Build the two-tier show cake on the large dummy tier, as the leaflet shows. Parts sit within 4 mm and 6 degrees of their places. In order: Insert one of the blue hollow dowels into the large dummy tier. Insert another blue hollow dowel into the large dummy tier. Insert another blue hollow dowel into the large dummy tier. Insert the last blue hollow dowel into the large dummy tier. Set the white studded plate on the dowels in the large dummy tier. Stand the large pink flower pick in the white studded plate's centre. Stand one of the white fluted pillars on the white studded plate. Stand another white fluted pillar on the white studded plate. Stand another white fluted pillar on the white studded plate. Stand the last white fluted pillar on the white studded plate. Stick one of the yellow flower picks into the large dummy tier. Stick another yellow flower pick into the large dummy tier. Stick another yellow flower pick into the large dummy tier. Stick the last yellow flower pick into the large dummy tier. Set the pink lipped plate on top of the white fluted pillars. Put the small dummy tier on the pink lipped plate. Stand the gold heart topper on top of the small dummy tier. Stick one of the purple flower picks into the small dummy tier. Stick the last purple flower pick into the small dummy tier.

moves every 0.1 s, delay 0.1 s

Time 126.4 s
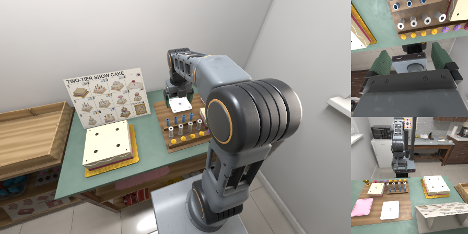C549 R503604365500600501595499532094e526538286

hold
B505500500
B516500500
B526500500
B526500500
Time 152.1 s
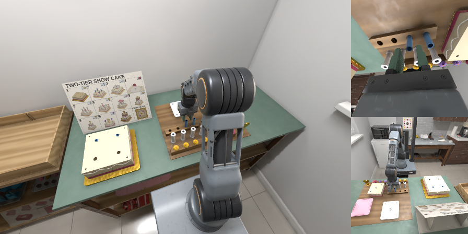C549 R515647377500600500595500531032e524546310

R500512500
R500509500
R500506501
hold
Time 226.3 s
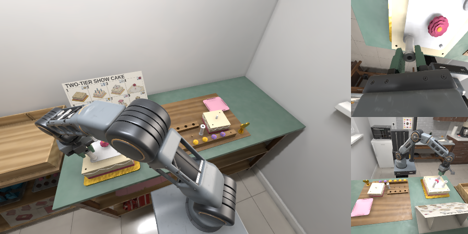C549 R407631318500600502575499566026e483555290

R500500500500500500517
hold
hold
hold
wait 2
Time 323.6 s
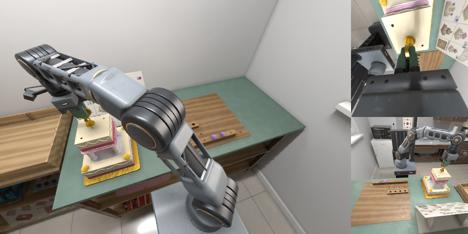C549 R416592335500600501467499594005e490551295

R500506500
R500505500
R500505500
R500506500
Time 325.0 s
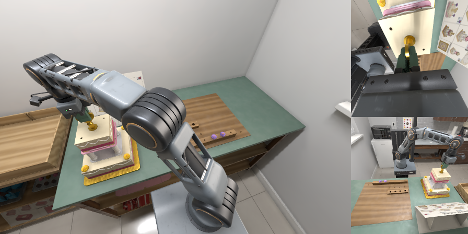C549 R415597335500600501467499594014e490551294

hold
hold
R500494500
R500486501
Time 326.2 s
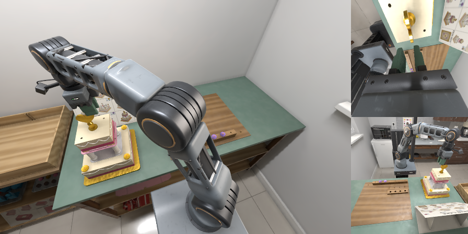C549 R434589337499600501478498598022e504543290

R529509504500507500500
R521507503500505499500
R521508503500505499500
R526510504500507500500
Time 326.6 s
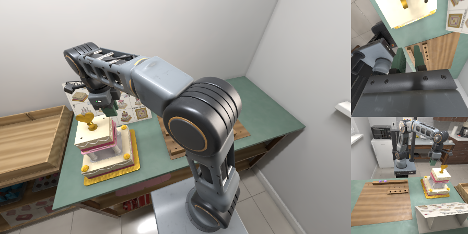C549 R444592338500600501486499599022e512540287

R538515506500510500500
R550521508500513500500
R556524508500514500500
R557525508500515500500
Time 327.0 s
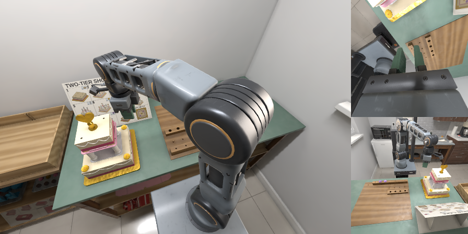C549 R462600341499600501503499600022e523538280

R557526508500515499500
R557527508500515499500
R557527508500516500500
R556528509500516500500
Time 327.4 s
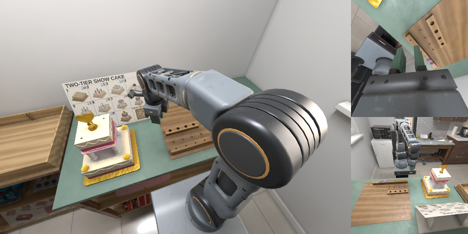C549 R487612344499600501526499597022e529537274

R554528509500515499500
R552527508500515499500
R546524507500513499500
R539520506500511499500
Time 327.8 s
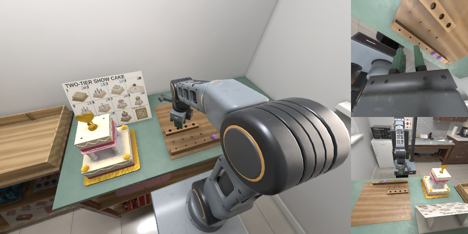C549 R513625348499600501549500587022e529537274

R529516505500509499500
R522512504500506499500
R520510504500505499500
R522512504500507500500
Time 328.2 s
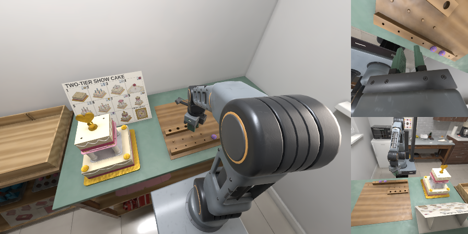C549 R523631350500600500557500582022e529537278

R531518505500510500500
R543525507500513499500
R546527507500514499500
R543526507500514500500
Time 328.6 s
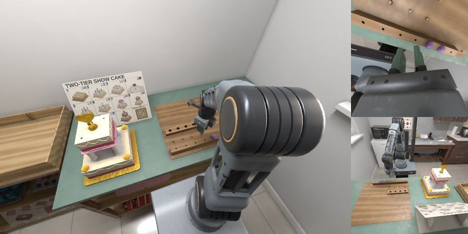C549 R538640352500600500570500571022e531538287

R536523506500512500500
R528519505500510499500
R519514504500507499500
R511509503500505499500
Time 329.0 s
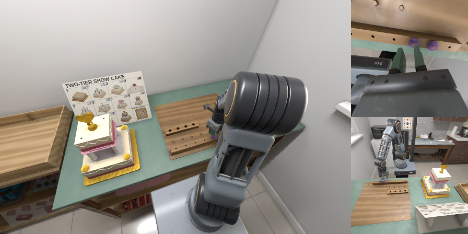C549 R553650354499600500582501557022e536541297

R505505502
hold
hold
R498506500501501500518
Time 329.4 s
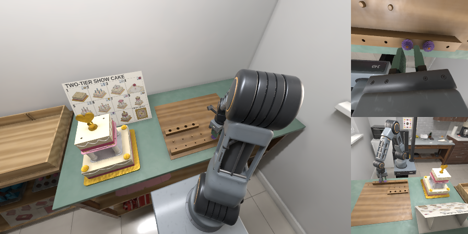C549 R555651355500600500583500556022e537541298

R495513500
R496516500
R498516500
R500512500
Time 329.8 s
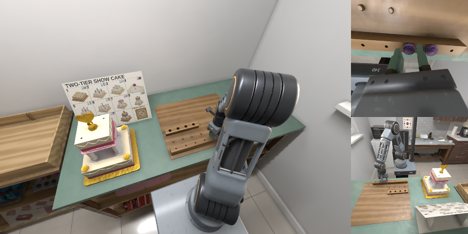C549 R553657355500600501584500555040e538543302

R500507500
hold
R500501500
hold
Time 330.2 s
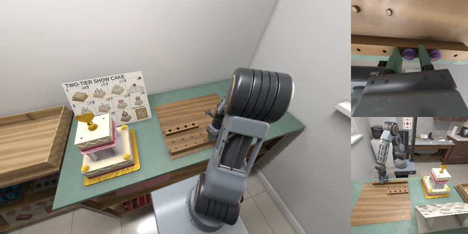C549 R553659355500600501584500555040e538543304

hold
R500500500500500500481
hold
hold
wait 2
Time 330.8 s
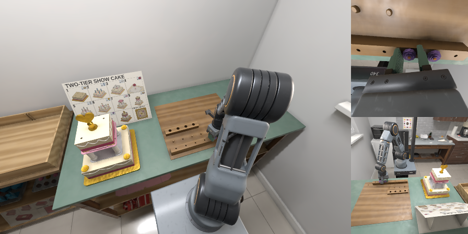C549 R553659355500600501584500555027e538544304

hold
R500498500
R500492500500500500493
R500484500500500500504
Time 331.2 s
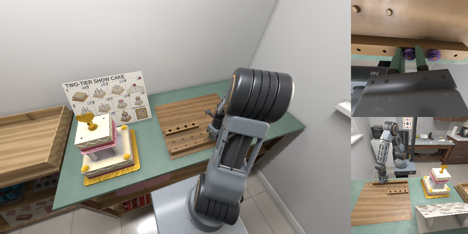C549 R553657355500600501584500555026e538543303

R500480500
R500479500
R497478501
R492478501500501500500
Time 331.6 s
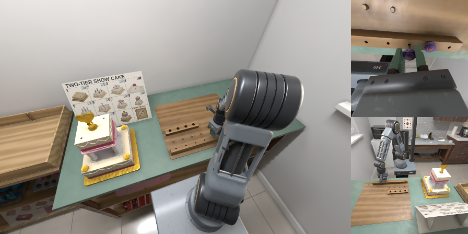C549 R553649355500600501584500555026e536540296

R477477500500502500500
R463475499500502500500
R459479498500502500500
R464485498499502501500
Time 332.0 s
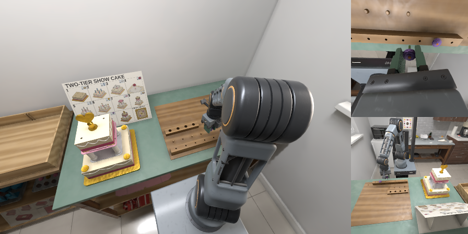C549 R537638355501600501585499552026e531538287

R472490499499502501500
R478493499
R476493499500501501500
R469490499500502501500
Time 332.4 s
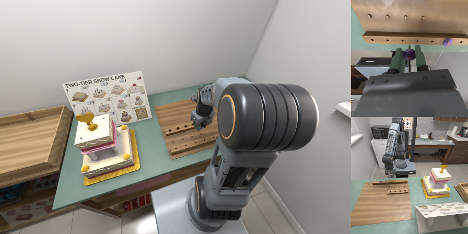C549 R528635354500600501586500550026e529538284

R456485498500503500500
R445481497500503500500
R440478496500503501500
R439477497500503501500
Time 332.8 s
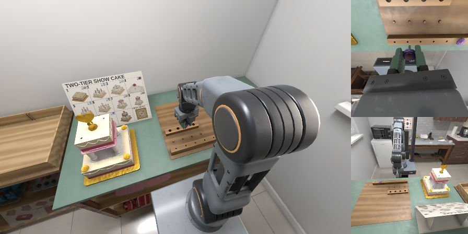C549 R506627353501600501589499546026e527537281

R439477497499503501500
R439477497499504501500
R440476497500504501500
R442475497500503501500
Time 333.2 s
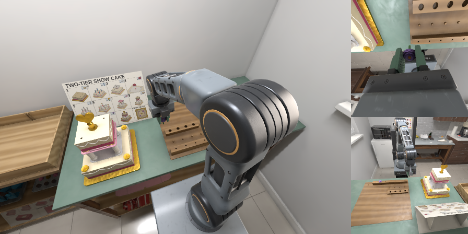C549 R479616351500600501591499541026e523538284

R447477497500502501500
R454480498500502500500
R463484499499502500500
R471487499499502501500
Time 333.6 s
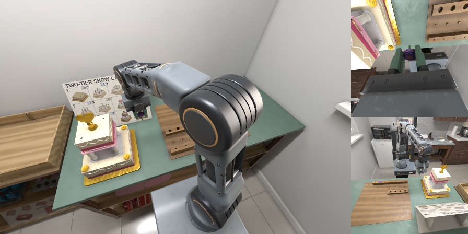C549 R459607350500600501592499538026e515540289

R479490499
R481491499
R470488499500502500500
R457485498
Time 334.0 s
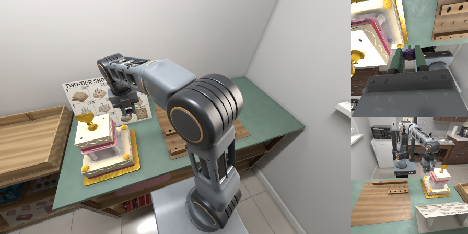C549 R448602350500600500593500536026e509542292

R452486497500502500500
R453490497500503501500
R460498498
R469505498500501500500
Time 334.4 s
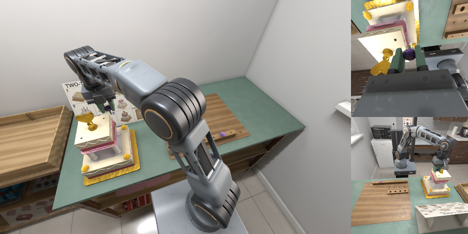C549 R426598348500600500594500533026e496549298

R481508498
R491507499
R497504499
hold
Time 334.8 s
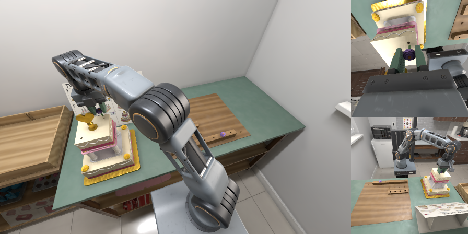C549 R422600348500600500595500532026e492552299

hold
hold
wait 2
R500502501501501500500
R500505501
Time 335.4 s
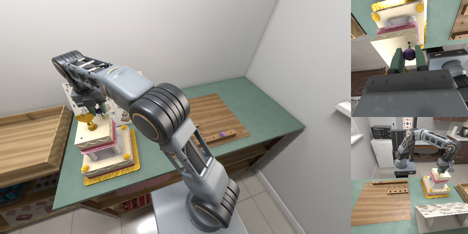C549 R422601348500600501595500532026e492552299

R499506500
R499505500
R500505500
R500506500
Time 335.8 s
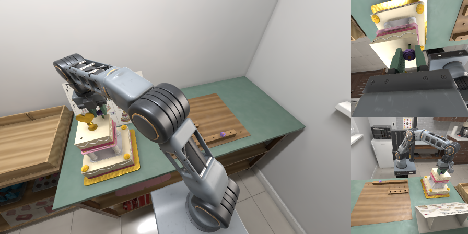C549 R422604348500600501595500532026e492552299

R500506501
R500506501
R500505500
R500505500
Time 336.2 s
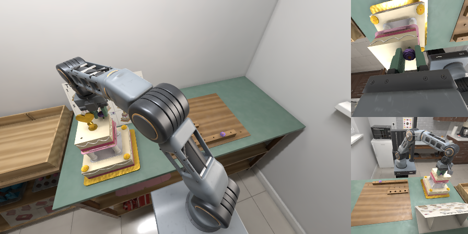C549 R422606348500600501595500532026e492552299

R500505500
R500506500
R500506500
R500506500
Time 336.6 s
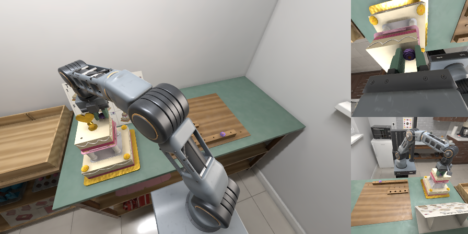C549 R422608348500600501595500532026e491552300

R500505500
R500505500
hold
hold
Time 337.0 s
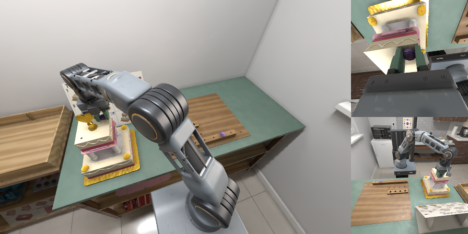C549 R422610348500600501595500532026e491552300

R501500500501500501513
hold
R500500500500500500500
hold
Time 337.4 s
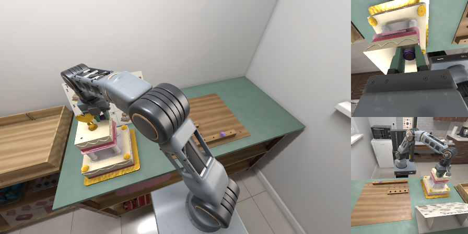C549 R422610348499600502595500532027e492552299

hold
hold
hold
R500495500
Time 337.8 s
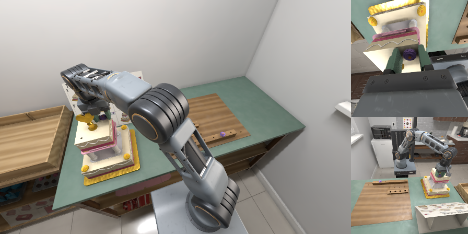C549 R422611348499600502595500532039e492552299

R501488500
R501485500
R502485501
R512488505501501500500
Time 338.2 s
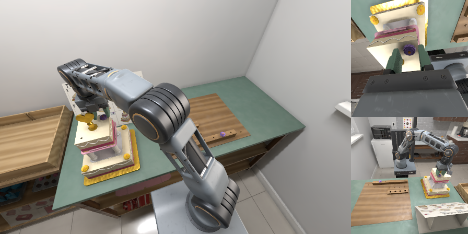C549 R422605348499600502595500532039e492551299

R527493510502502500500
R539500514502502500500
R545506516503502501500
R542509515503502501500
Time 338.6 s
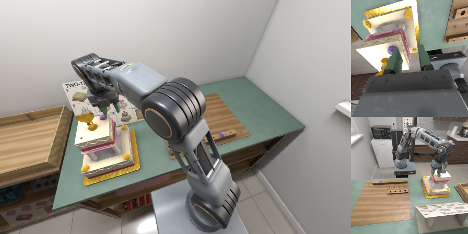C549 R438605354498600505596500529039e502545296

R535509512502502500500
R526508509
R519506507501501500500
R520506507502501500500
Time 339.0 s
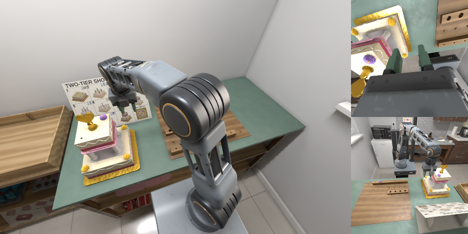C549 R451608358498600508596500527039e509543295

R527508509502502500500
R539512512503502500500
R550516514504502500500
R556518514504503501500
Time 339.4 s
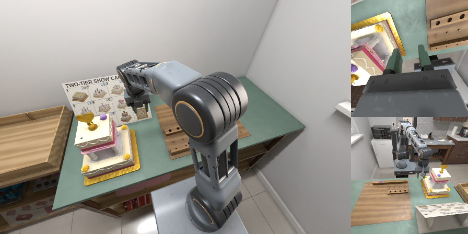C549 R466613363498599512597499524039e516540292

R558518512503503501500
R559518510503503500500
R559518508504503500500
R559519506504503500500
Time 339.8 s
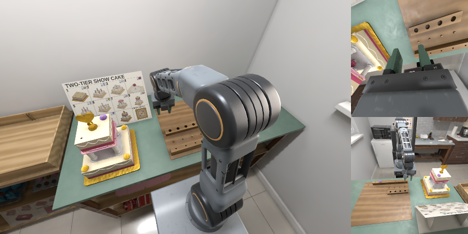C549 R492622368497598517598500520039e524538288

R559519503504503500500
R559518501504503500500
R558517499504503500500
R552516497503503500500
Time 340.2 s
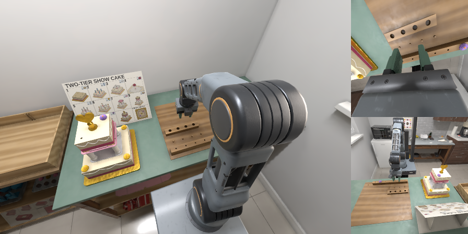C549 R518630368497597523599500516039e528538285

R545514497503503500500
R537511497503502500500
R529509497502502500500
R522507497
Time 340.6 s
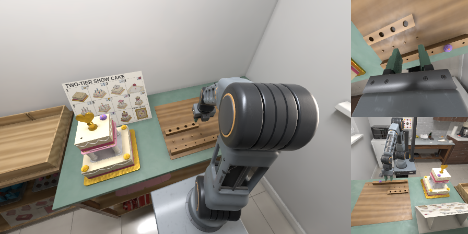C549 R535635367497596527599500512039e530538285

R519506497501501500500
R526508496502501500500
R538513494503502500500
R545516493503503500500
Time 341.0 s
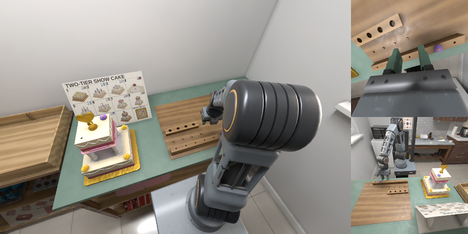C549 R547639365497596529599500510039e533538287

R545516493503503500500
R538516494503502500500
R529515495502502500500
R519512497501502500500
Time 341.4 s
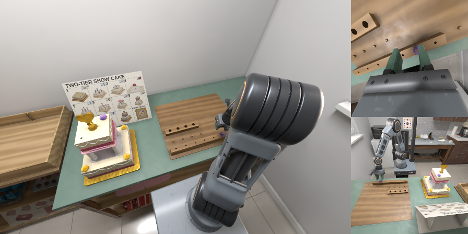C549 R563646362497594533600501507039e538540292

R511509498501501500500
R505506499501501500500
hold
hold
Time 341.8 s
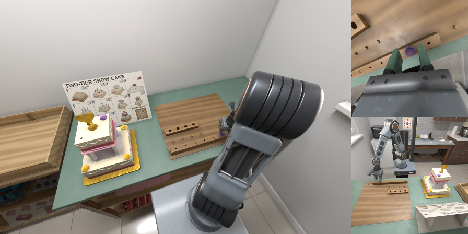C549 R566649361497594534600501505039e540540294

R500501500
R499507501500500499500
R498514501
R498517501500499499500
R499516500
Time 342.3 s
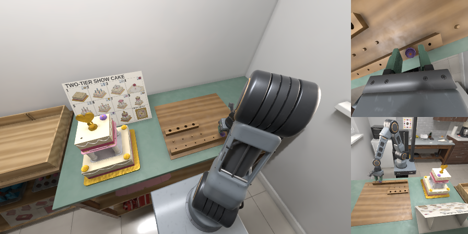C549 R566654362498594534600500506039e542542297

R500512500
R500507500
R500503500
hold
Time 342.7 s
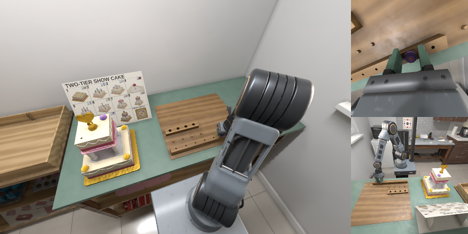C549 R566658362498594534600499506039e543543300

hold
R500500500500500500481
hold
hold
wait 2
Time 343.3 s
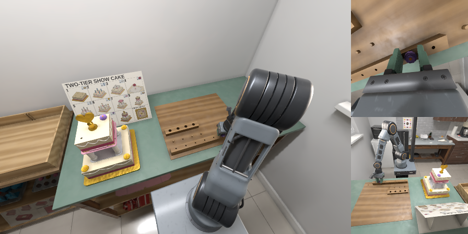C549 R566658362498594534600499506027e543543300

hold
R500498500
R500492500
R500485500
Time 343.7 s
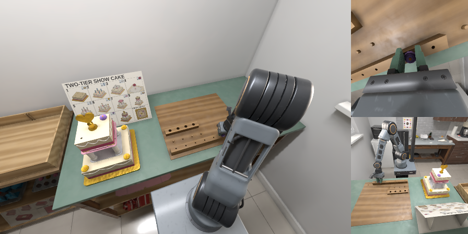C549 R566656362498594534600499506026e543542299

R500480500
R500478500
R500478500
R497476500500499500500
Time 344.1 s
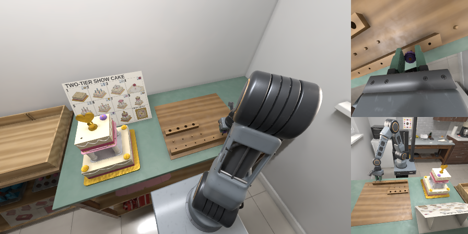C549 R566646362499594535600499506026e539540292

R484468497500498500500
R470461494500497501500
R460464490500497501500
R456472489500497500500
